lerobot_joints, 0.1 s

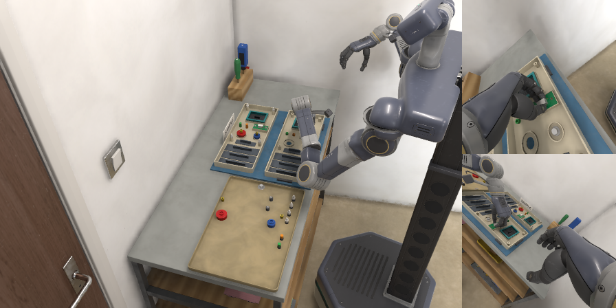R joints 89 47 -36 105 89 -108 -31, 353 -387 231, 11 22 -97, 84 50 21, 66, tips 14 6 125, 21 87 126, 4 87 125, -12 88 122, -28 89 109. L joints 2 41 -54 81 49 -74 -24, 427 -113 38, -3 3 -100, -20 98 4, 7, tips 15 -36 125, 23 -58 125, 6 -58 124, -10 -43 56, -22 -42 51. Torso joints 588. Base. Camera -84 1281 1228, 41 -63 -66, -86 -51 -5
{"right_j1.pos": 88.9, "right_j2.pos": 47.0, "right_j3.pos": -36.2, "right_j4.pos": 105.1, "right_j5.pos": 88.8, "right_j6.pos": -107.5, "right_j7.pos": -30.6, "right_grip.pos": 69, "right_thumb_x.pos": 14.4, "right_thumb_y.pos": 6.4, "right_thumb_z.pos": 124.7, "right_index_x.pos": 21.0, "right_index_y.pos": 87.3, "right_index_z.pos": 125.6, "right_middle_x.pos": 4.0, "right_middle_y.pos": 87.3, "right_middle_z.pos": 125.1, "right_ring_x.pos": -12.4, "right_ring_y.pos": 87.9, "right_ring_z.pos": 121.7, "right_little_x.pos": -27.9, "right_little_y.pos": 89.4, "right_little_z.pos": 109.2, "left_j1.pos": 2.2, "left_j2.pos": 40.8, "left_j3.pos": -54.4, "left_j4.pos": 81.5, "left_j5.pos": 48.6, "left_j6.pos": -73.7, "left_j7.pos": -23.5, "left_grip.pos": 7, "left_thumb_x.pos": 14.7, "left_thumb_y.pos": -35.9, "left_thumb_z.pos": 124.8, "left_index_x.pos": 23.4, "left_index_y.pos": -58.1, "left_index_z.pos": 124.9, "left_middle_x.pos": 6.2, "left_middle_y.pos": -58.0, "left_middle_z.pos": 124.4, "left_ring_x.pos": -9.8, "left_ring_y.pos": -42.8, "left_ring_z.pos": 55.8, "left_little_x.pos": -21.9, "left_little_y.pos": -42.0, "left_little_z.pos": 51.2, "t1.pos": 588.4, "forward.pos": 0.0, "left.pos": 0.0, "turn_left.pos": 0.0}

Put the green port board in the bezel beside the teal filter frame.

{"right_j1.pos": 88.9, "right_j2.pos": 47.0, "right_j3.pos": -36.2, "right_j4.pos": 105.1, "right_j5.pos": 88.8, "right_j6.pos": -107.5, "right_j7.pos": -30.5, "right_grip.pos": 69, "right_thumb_x.pos": 14.5, "right_thumb_y.pos": 6.1, "right_thumb_z.pos": 124.7, "right_index_x.pos": 21.0, "right_index_y.pos": 87.2, "right_index_z.pos": 125.7, "right_middle_x.pos": 4.1, "right_middle_y.pos": 87.1, "right_middle_z.pos": 125.3, "right_ring_x.pos": -12.5, "right_ring_y.pos": 88.6, "right_ring_z.pos": 121.7, "right_little_x.pos": -27.2, "right_little_y.pos": 90.3, "right_little_z.pos": 108.7, "left_j1.pos": 2.2, "left_j2.pos": 40.9, "left_j3.pos": -54.3, "left_j4.pos": 81.5, "left_j5.pos": 48.6, "left_j6.pos": -73.8, "left_j7.pos": -23.6, "left_grip.pos": 9, "left_thumb_x.pos": 14.7, "left_thumb_y.pos": -34.9, "left_thumb_z.pos": 124.8, "left_index_x.pos": 23.4, "left_index_y.pos": -60.1, "left_index_z.pos": 124.9, "left_middle_x.pos": 6.2, "left_middle_y.pos": -60.0, "left_middle_z.pos": 124.4, "left_ring_x.pos": -9.9, "left_ring_y.pos": -42.2, "left_ring_z.pos": 56.0, "left_little_x.pos": -21.5, "left_little_y.pos": -42.0, "left_little_z.pos": 51.3, "t1.pos": 588.3, "forward.pos": 0.0, "left.pos": 0.0, "turn_left.pos": 0.0}
